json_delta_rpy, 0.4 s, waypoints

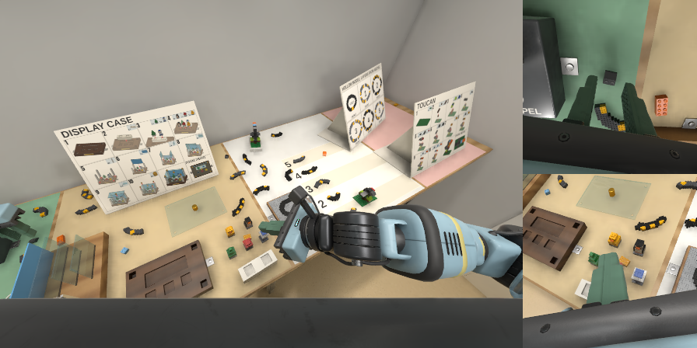R 353 -9 169, 36 70 -61, 88 -47 -1, 0. L 390 734 43, 0 0 -100, 30 -96 0, 30. Base. Head 0 48. Camera 149 0 589, 67 0 -74, 0 -100 0

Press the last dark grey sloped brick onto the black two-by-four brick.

{"right": {"position": {"x": -0.1, "y": 0.0, "z": 0.3}}, "left": {"position": {"x": 2.1, "y": 0.8, "z": -28.8}, "rotation": {"roll": 0.0, "pitch": 0.0, "yaw": -0.5}}, "base": {"forward": 0.0, "left": -0.1, "turn_left": 0.0}}
